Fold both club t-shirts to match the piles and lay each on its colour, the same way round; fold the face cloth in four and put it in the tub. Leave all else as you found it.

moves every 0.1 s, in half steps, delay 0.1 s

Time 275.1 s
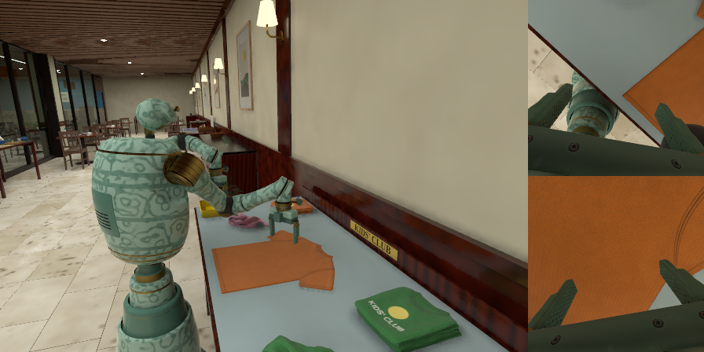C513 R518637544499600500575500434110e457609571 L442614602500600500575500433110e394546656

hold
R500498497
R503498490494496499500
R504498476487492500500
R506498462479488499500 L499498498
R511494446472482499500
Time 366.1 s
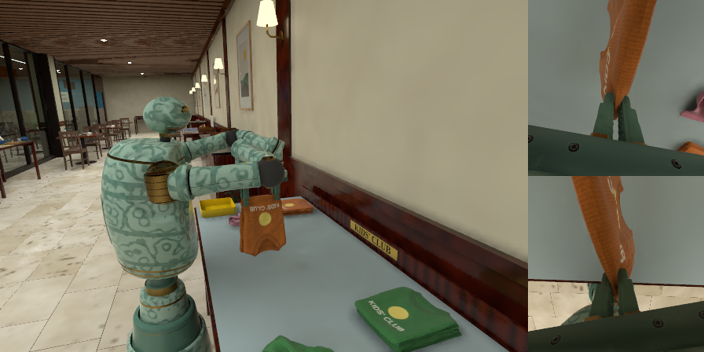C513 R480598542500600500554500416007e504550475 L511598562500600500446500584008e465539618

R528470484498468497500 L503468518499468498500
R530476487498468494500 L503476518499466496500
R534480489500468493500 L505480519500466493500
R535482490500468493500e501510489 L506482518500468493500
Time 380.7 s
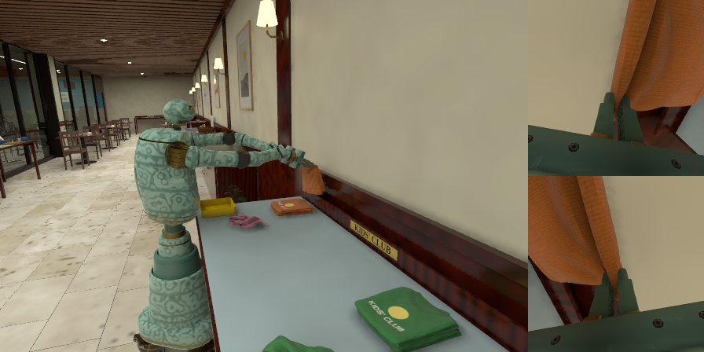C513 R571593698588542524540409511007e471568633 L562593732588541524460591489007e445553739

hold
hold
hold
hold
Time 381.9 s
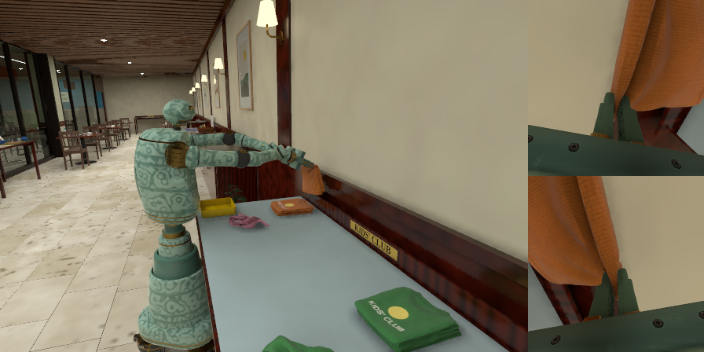C513 R571593698588541525540409511007e471568634 L562592733588541524461591489007e445553739

R495520496498500504500 L494520499498498504500
R492528496499500506500 L492530499498500507500e502504496
R490530497498500507500 L489532499499500508500
R486532495496500508500 L485532497497498510500
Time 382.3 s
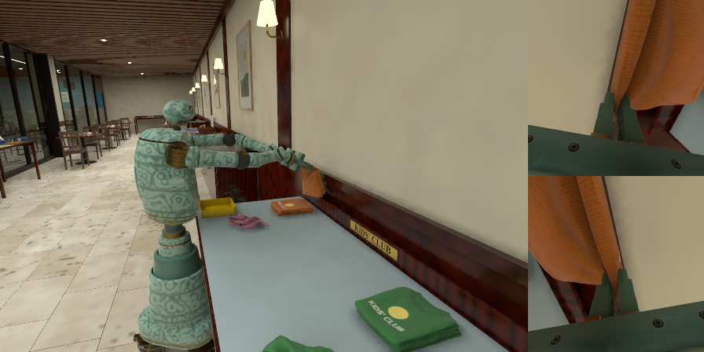C513 R570597697586544524543410512007e471569634 L561597732586545524457590488007e445554739

R480534493497500510500 L481536495497498510500
R474538492497500512500 L475538494497500512500
R470538490497500512500 L468540492495500514500
R464540490495500514500 L463540491495500514500
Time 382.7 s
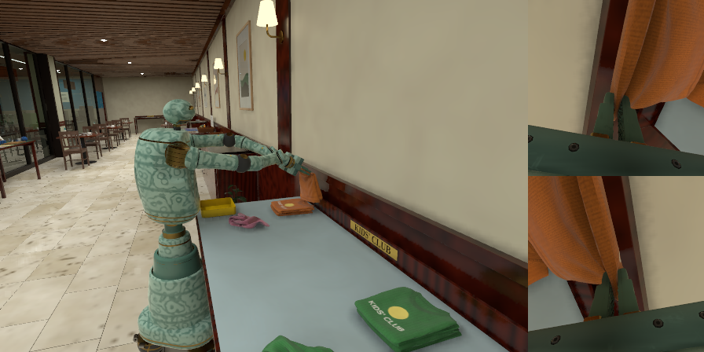C513 R566605696582552523550415514007e471573631 L556605731582552523450585486007e445555740

R461540489495500514500 L461540489495500514500
R460540488495500514500 L460540488497500515500
R457542487495500514500 L459542489497500515500
R456544486495500514500e502524473 L456544489497500515500e494498515
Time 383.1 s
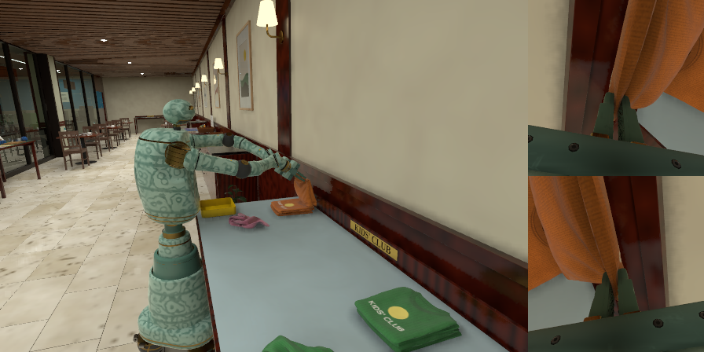C513 R558614694577560521558420517007e472579625 L548614729576561522441579483007e443556744

R456544489497500515500 L455544487495500514500e495498514
R457544487497500515500 L456544489497500515500
R457544487495500516500 L456544489497498515500
R457546487495500516500 L457544487495498516500
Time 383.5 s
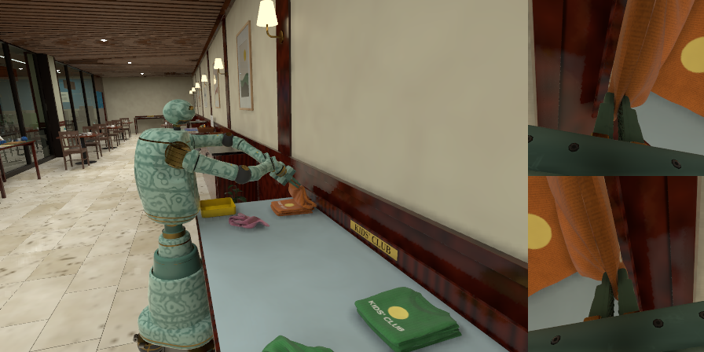C513 R549624691570569520566427519007e472585620 L539624726570569520433572481007e442556747

R457544487495500516500 L459544489495500516500
R460544488495500514500 L461544489497500515500
R461542489495500514500 L460544488497500515500
R464538490497500515500 L461540489495500514500
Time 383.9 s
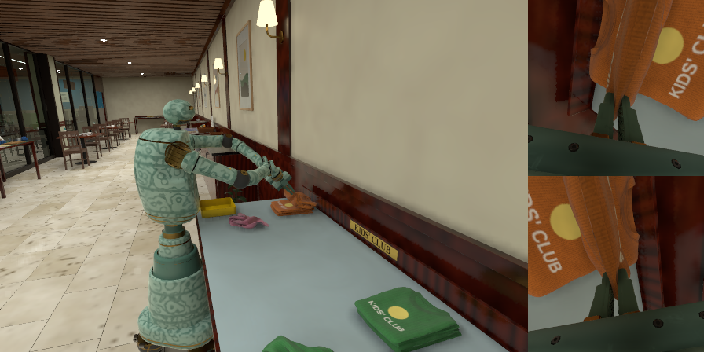C513 R540633689562576517573436521007e470590617 L531633724561577518426564479007e441558749

R464536490497500515500 L463536491495500514500
R467534490495500514500 L467534493495500514500
R470534490495500514500 L471532492497500512500e500504497
R474530492497500512500 L474530492497500512500
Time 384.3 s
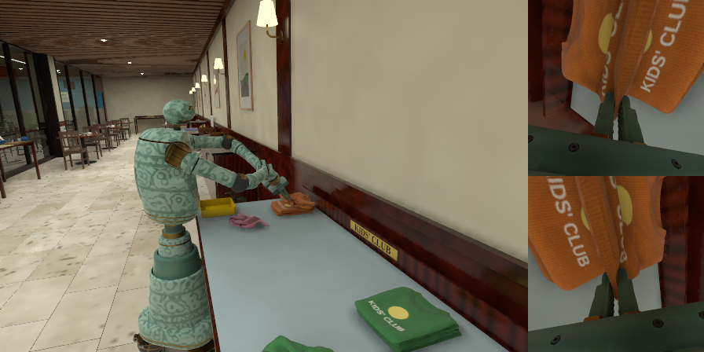C513 R533641687554583515580444523007e468594615 L523641722554583515420556477007e441561750

R477528493496500511500 L477526493497500512500
R480526493496500511500 L478524494497500510500
R484520495497500510500 L484520495499500508500
R490510497 L490512497499500506500
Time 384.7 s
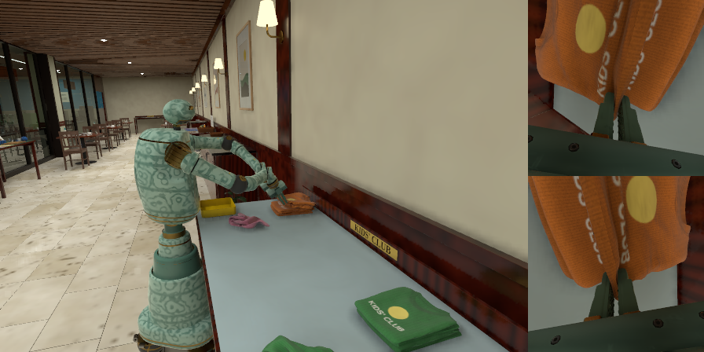C513 R529647685547587513584451524007e467596615 L519647721547587513416549476007e441562749

L496504498
hold
hold
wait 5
R492504499498500501500 L494502499
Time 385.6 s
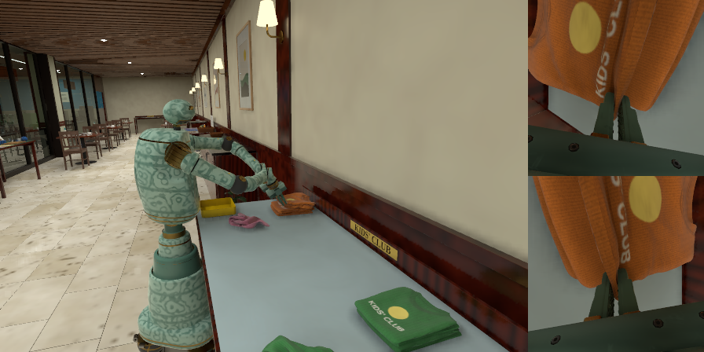C513 R528648685546588513584452524007e467597615 L518648720546588513415548476007e441563749

R485508497500502503500 L488506497498500501500
R484510495 L483510498
R486508495500500503500 L485508497
R490504497 L490506497501500502500
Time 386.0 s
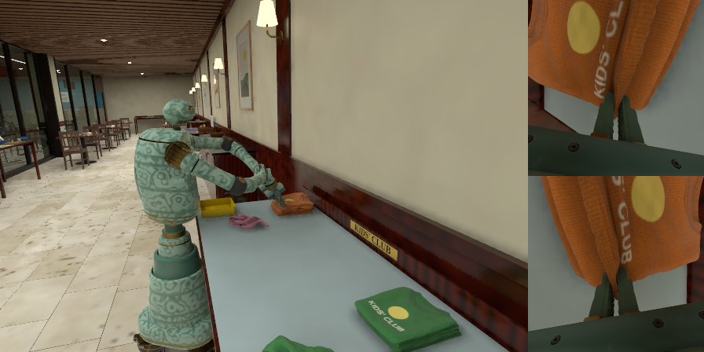C513 R526650685545588513585453523007e466598614 L516649720545588512415547476007e440563750

hold
hold
hold
hold
R494490495498500501519 L492488499498500501518
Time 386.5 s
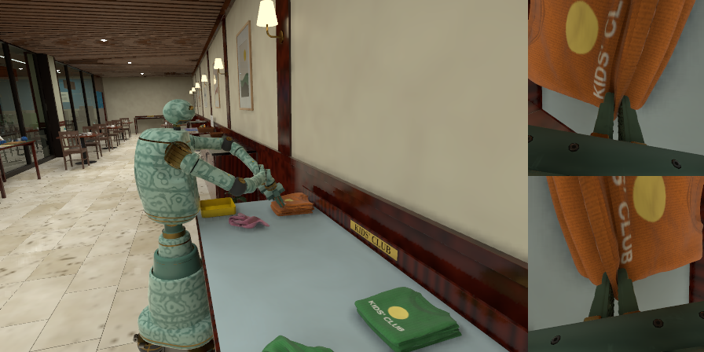C513 R525650685545589513585454524007e466599614 L515650720545588513415547476007e440564750

R487478493498500501524 L485478497498500504524
R483466491499500506500 L479466496498500507500
R478460491497502510504 L476460496497500510504
R477454487496500511500e513482490 L474454500497500510500
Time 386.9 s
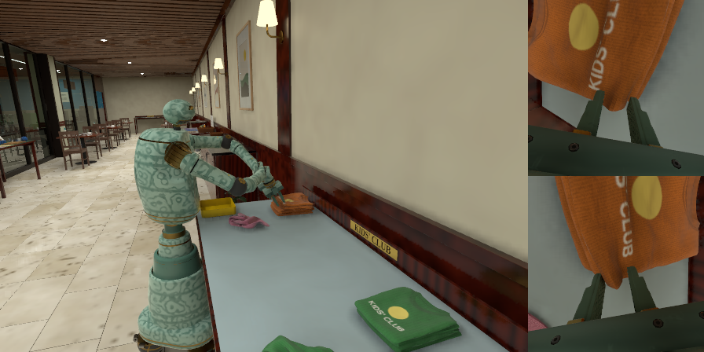C513 R522645683542590512587456524035e466598612 L512645719542590512413543476035e440560752

R475452484495500514500 L470450500497500512500
R474450480495500514500 L468448502495500514500
R476450478497500515504 L468450504495500514503
R479454479495500514500 L471456508495500514500e488462514
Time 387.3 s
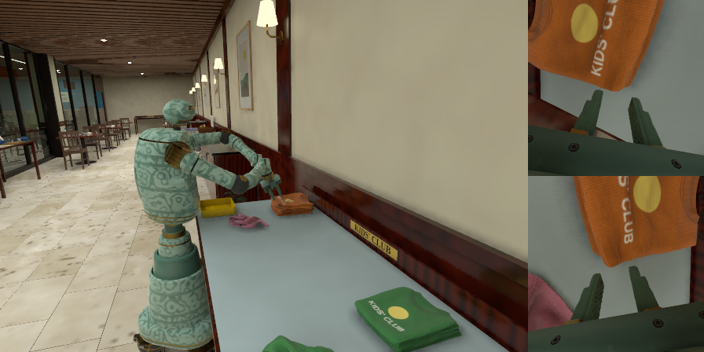C513 R517635680534594509590465525039e469595610 L506635720534594509410535475038e437553756

R481460479497500512500 L473460508497500512500e489464511
R483466481497500510500 L476466508499500511500e489474511
R487472483497502510500 L480472507497500510500
R493484490
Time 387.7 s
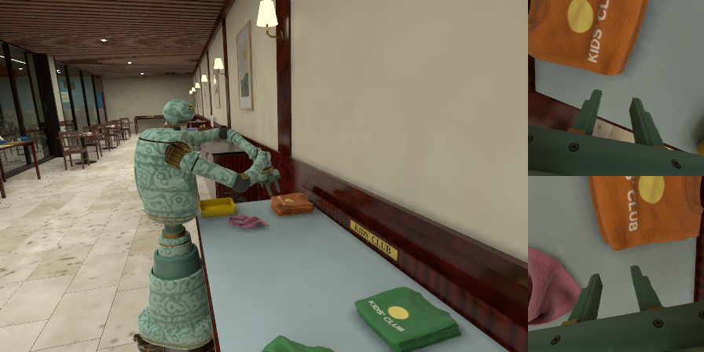C513 R513627675527596507593473526039e471592607 L500627721526596507407527474038e434546760

L497494502
hold
hold
hold
B500498500
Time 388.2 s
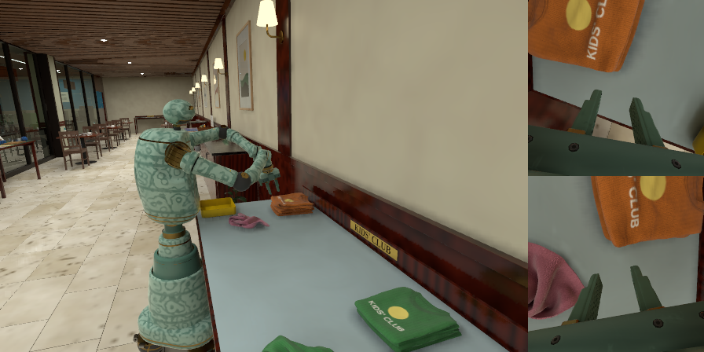C513 R513626675525597506593475525039e472591607 L500626722525597507407526474038e433545761

B499494500
B499490500
B498486500
B498482500
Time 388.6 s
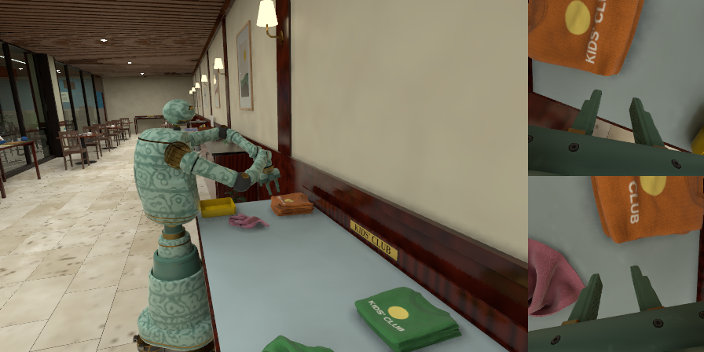C513 R513626672525597506593475525039e472591604 L500626719525597507407526474038e434545758

B497478501
B497474501
B496470500
B496466500
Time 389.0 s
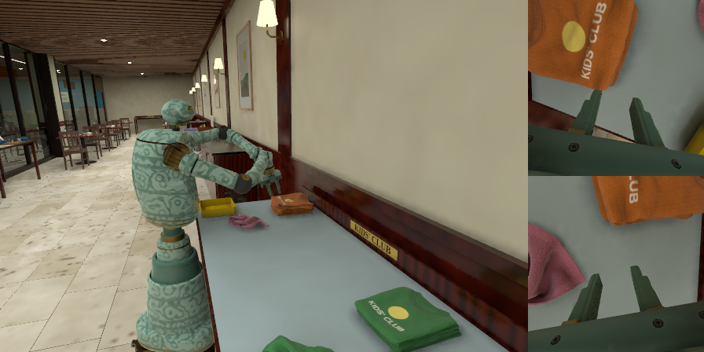C513 R515626662525597506593475526039e473591596 L501626710525597507407526474038e435545749

B495463501
B495460501
B494456501
B494453501
